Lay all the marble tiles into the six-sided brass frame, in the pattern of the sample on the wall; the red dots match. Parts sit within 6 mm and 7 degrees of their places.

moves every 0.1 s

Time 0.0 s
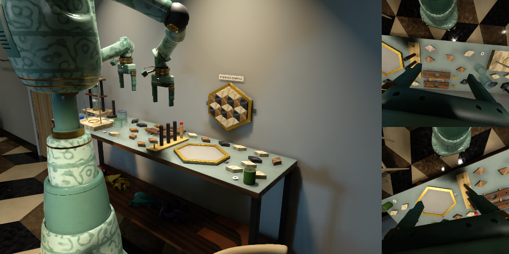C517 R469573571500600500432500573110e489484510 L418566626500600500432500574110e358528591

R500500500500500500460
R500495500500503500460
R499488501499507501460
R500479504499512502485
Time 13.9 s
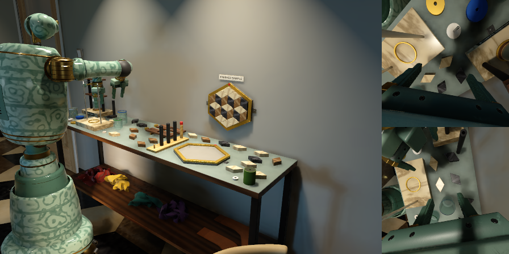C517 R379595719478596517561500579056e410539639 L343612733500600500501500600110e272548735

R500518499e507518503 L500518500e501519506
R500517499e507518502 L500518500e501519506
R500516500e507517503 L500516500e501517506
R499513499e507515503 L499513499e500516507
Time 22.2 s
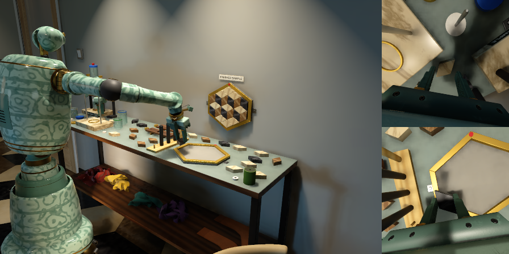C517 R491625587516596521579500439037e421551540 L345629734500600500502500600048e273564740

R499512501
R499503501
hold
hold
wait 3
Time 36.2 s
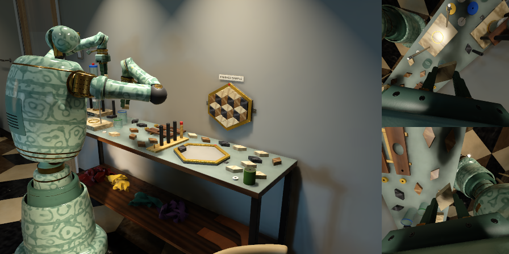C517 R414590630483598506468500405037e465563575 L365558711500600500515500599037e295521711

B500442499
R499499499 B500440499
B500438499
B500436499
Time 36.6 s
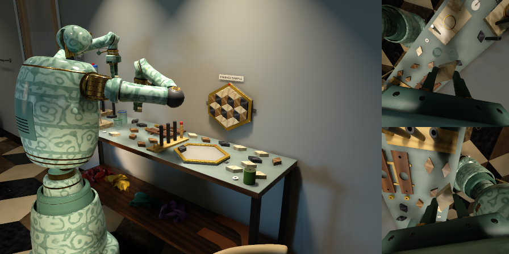C517 R434590613483598506468500405037e486563558 L386558694500600500515500599037e316521695

B500436499
B500434499
B500436499
B500435499
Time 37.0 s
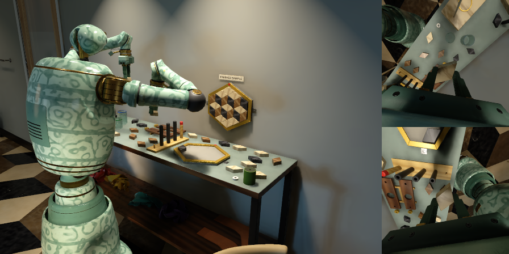C517 R457590595483598506467500405037e509563539 L409558676500600500516500599037e339521677

B500437499
B500437499
B500440499
B500442500
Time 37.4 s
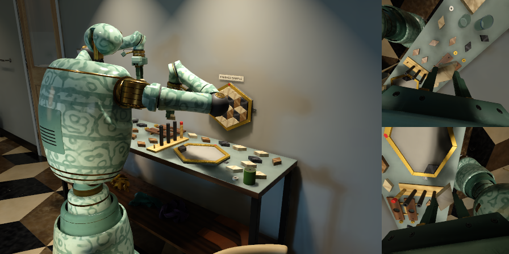C517 R476590579483598506467500406037e530563521 L429558660500600500516500599037e361521659

B500445500
B500447499
B500450499
B500455499
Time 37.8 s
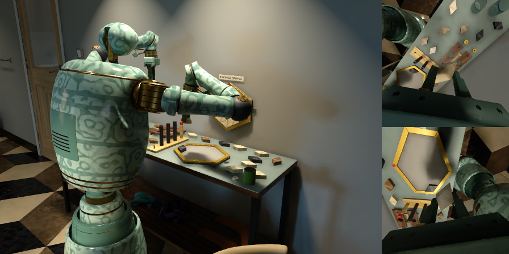C517 R498590562483598506467500406037e548563506 L450558643500600500516500599037e380521644

B500459499
B500463500
B500468500
B500473499
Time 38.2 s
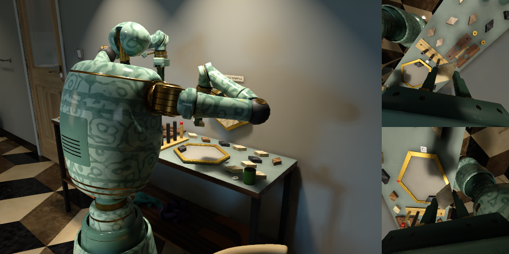C517 R509590552483598506467500406037e561563495 L462558633500600500516500599037e393521634

B500478500
B500483500
B500489500
B500494500
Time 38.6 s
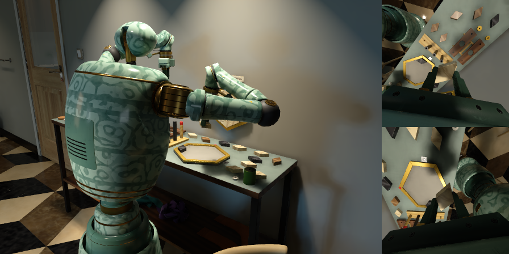C517 R517590546483598506467500406037e567563490 L469558627500600500516500599037e399521629

hold
hold
hold
hold
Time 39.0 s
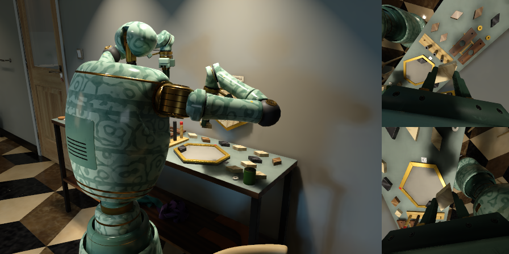C517 R517590546483598506467500406037e568563490 L469558627500600500516500599037e399521628

hold
R496504503500499500500 L502504491
R491510507500498500500 L504510481
R487516511500497500500 L507517472
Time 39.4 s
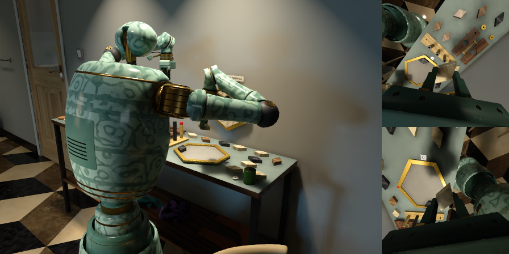C517 R514593548483598505469500405037e567564492 L471561622500600500516500599037e400522629

R485520513500497500500 L509522464
R483523514501497500500 L511525459
R483525515501496500500 L511527458
R483527515500496500500 L511529459
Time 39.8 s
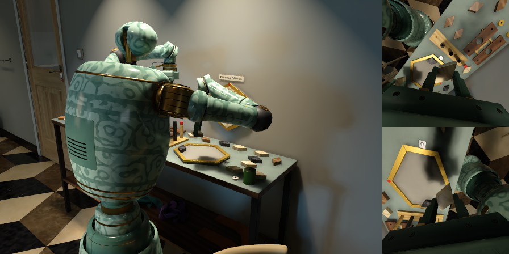C517 R507604554483598504474500403037e564571500 L476573604500600501516499599037e407524629

R484530514500496500500 L510531460
R486531512501497500500 L510534461
R489530509501497500500 L509537465
R492529507500496499500 L507538472e523524500
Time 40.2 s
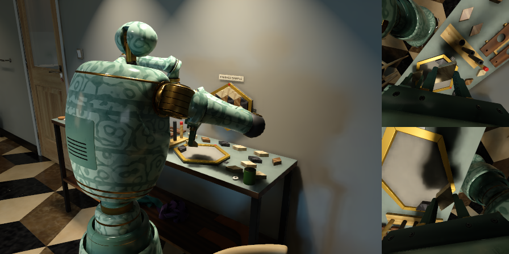C517 R501618559483598503479500402037e559578506 L480589588500600500516500599037e419530628

R494527505500496499500 L505538480
R496521503501497500500 L503531489
R498516501501498500500 L501522494
R499508499500498500500 L500511497
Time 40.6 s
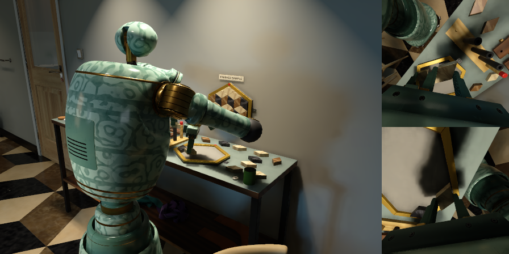C517 R500627561483599503484500401037e557583506 L482601583500600500516500599037e425539628

hold
L500500500
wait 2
L499499500
R500502500
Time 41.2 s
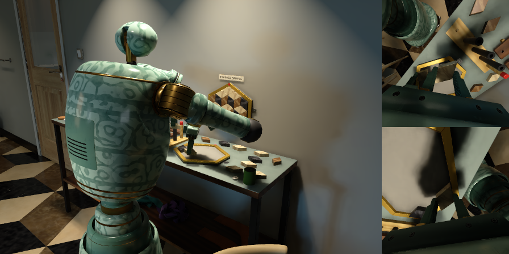C517 R500627561483599503485500401037e557583506 L481602583500600500516500599037e425540628

R500507499 L500499499
R499508499500501500500
R499505500
R500505500
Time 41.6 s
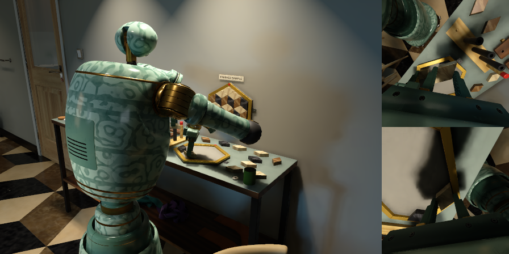C517 R500631561483598503484500401037e556585505 L482602583500600500516500599037e425540628

R500508499
R500507499
R500503500
R499501500500500500510
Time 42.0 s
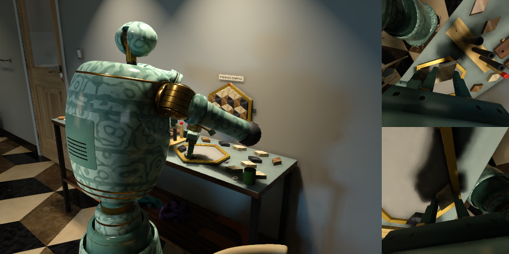C517 R500633561483598503484500401038e556586504 L482602583500600500516500599037e425540628

R499500499500500500508
hold
hold
R502496501500499499500
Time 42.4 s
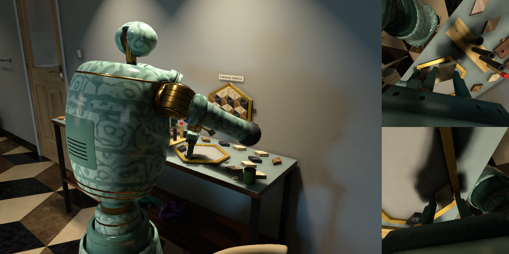C517 R500633560483599503484500401045e556587504 L482602583500600500516500599037e425540628

R506489503500498497500
R514485507499497494511 L502501498
R525485512499497492500 L505504495
R534488517499496492500 L509507492
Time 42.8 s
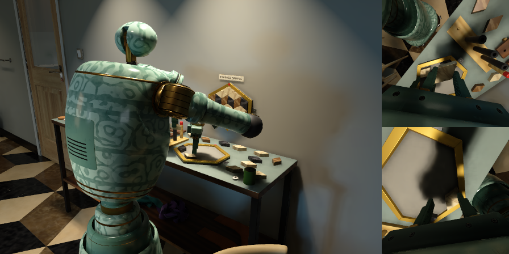C517 R508627565492600501488500401056e558580508 L483603582500600500516500599037e427540628

R539492519499496492500 L512509490
R540494520499496491500 L514512488
R541494520500496491500 L515515486
R541494520500496491500 L515517486
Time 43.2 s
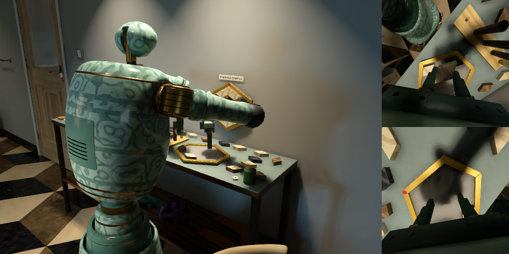C517 R527625574505600500495500400056e560571511 L490609577500600500516500599037e435544624

R541496520500496491500 L515519487
R540497520500496491500 L514520489
R540498521500496491500 L511521490e511520493
R540499521501496491500 L507520493
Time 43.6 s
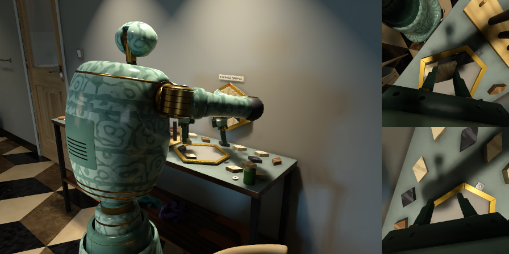C517 R545624584518598500501500400056e559565515 L496619572500600500516500599037e442551620

R540500521501496491500e497488510 L505519495
R537502519501496491500 L503517496
R536503519501496491500 L502514498
R528506515501496491500 L501508499
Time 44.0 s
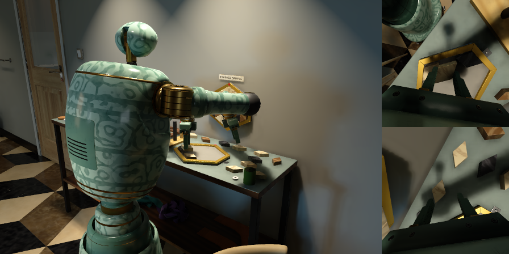C517 R561625592531595502507499400056e557561520 L497626571500600500516500599037e444558619

R518509510502496492500e496499506
R509508505501497494500e497497504 L499500499
R503503502e498498503 L499499499500499500500
L499499500
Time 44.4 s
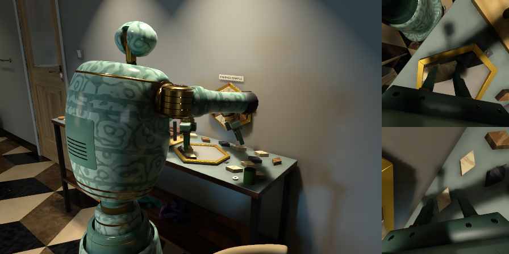C517 R565628594537593504511500401056e556561522 L497627571500600500516500599037e444558618

hold
hold
R501506501501501500500 L501506500
R503512503501502500500 L501512501
R502513503 L498510500
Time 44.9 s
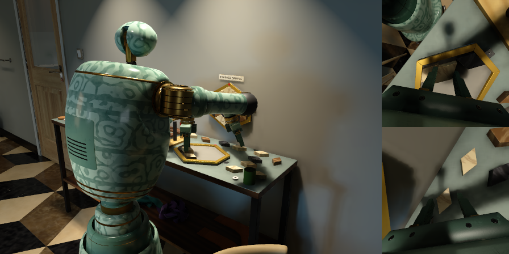C517 R566631595537593504509501400056e555563523 L497629571500600500516500599037e444560618

R500510501 L495504498
R499507499 L496502497
R500504499 L498503499
R500502500
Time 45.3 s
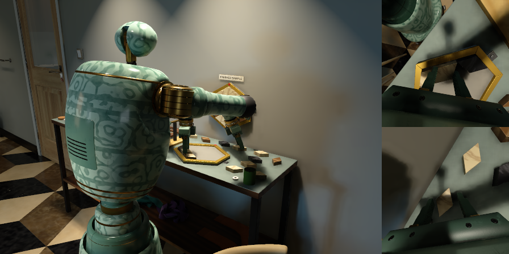C517 R566635595537593504509501400056e554565523 L496631571500600500516500599037e444562618

R500501500 L500501500
hold
hold
R499500500500500500473 L500500499500500500510
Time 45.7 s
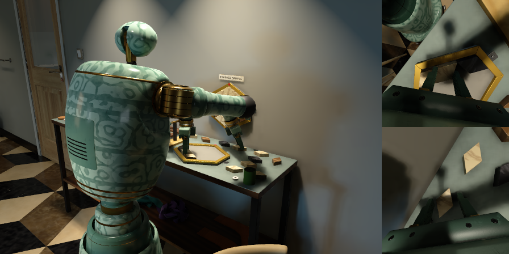C517 R566635595537593504509501400056e554565523 L496632571500600500516500599037e444562618

L499500499500500500508
hold
R500499499
R499498499 L500498500
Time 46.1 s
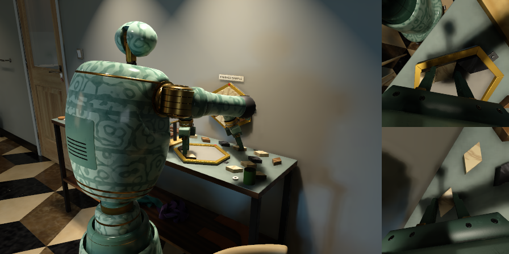C517 R566635595537593504509501400037e554565523 L496632570500600500516500599045e444562618

R497492498500501500500 L500490501
R494485495500502500490 L499480502500501500511
R487483490500503500500e506483496 L498469507
R479485486500504500500e506481496 L495462513500501500500
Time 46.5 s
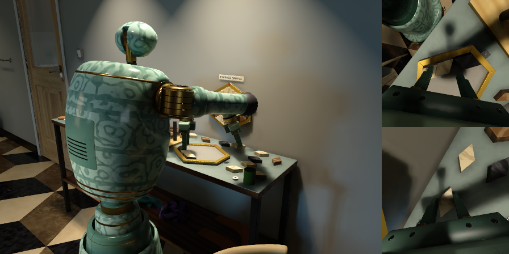C517 R564631594537593503507501400037e556561522 L496626571500600500516500599056e442556620

R473487482499504500500 L489463521
R469489479499504500500 L482467527500501500500
R466492477500504500500 L475473530
R465495476500504500500 L470479532500501500500
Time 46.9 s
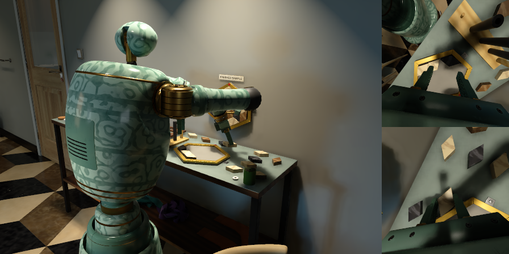C517 R550626584538593501500501400037e558556520 L488609583501600500517500598056e430545627

R465497476499504500500 L465486531500502501500e456495516
R464497476499504500500e498491504 L462490530e453499514
R463498476499504500500e497491506 L459494528501501501500
R464499476499504500500e496497506 L457497525501501500500
